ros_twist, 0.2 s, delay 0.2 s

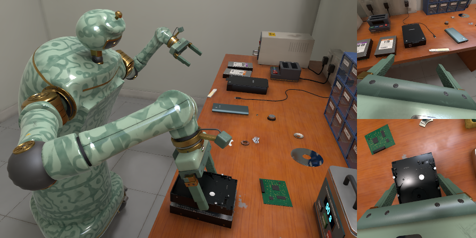R 698 -330 62, 38 -1 -93, -3 -100 0, 101. L 479 504 121, 86 -16 -49, -30 -92 -24, 110. Camera 747 -783 501, -23 84 -49, 96 26 1

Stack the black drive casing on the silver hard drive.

right_twist: {linear: {x: -0.001, y: 0.001, z: -0.027}, angular: {x: 0.00, y: 0.00, z: 0.00}}
right_gripper: {position: 0.091}
left_twist: {linear: {x: 0.000, y: 0.000, z: 0.000}, angular: {x: 0.00, y: 0.00, z: 0.00}}
left_gripper: {position: 0.110}
